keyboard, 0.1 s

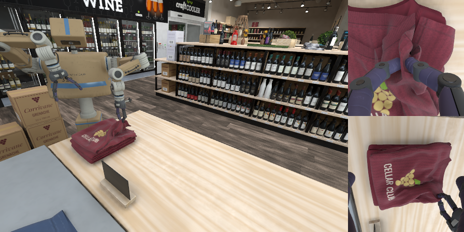R -625 327 947, 15 97 18, 60 -24 77, 126, tips 0 -74 146, 0 74 147. L -333 515 975, 0 100 0, 79 0 -62, 0, tips 0 6 147, 0 -11 148. Base. Camera 1469, 1 44 90, 100 -3 0

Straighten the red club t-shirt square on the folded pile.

L> d3 r1 s3 x1
